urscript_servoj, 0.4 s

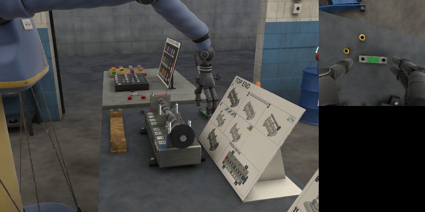R joints 97 6 -126 66 -59 20 -131, 932 -5 54, 0 0 -100, 24 -97 0, 105, tips 0 -65 177, 15 63 178, -15 63 178. Torso joints 745. Base. Camera 561 -1335 513, 10 94 -31, 99 -11 -2
servoj([1.6987, 0.1081, -2.2074, 1.1471, -1.0320, 0.3555, -2.2804])
rq_move(78)
set_thumb([0.000, -0.065, 0.177])
set_index([0.015, 0.063, 0.178])
set_middle([-0.015, 0.063, 0.178])
set_torso([0.745])
set_base([0.000, 0.000, 0.0000])

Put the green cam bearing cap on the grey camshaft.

servoj([1.6672, 0.1021, -2.2160, 1.1295, -1.0122, 0.3389, -2.2824])
set_index([0.015, 0.062, 0.178])
set_middle([-0.015, 0.064, 0.178])
set_base([0.000, 0.000, -0.0001])
